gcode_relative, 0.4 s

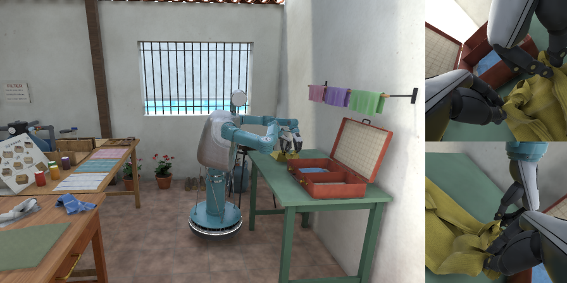R 531 -107 108, 0 0 -100, 97 24 0, 1, tips 14 36 125, 21 51 126, 4 53 125. L 625 -63 97, 0 0 -100, -43 90 0, 0, tips 17 -47 124, 23 -61 126, 6 -44 124. Base. Camera 249 -1935 682, -13 95 -27, 99 14 0

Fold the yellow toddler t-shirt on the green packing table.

T1 G91 G1 X0.0 Y1.2 Z1.6 A0.0 B0.0 C0.0 S0.0
T2 G91 G1 X0.1 Y0.8 Z1.1
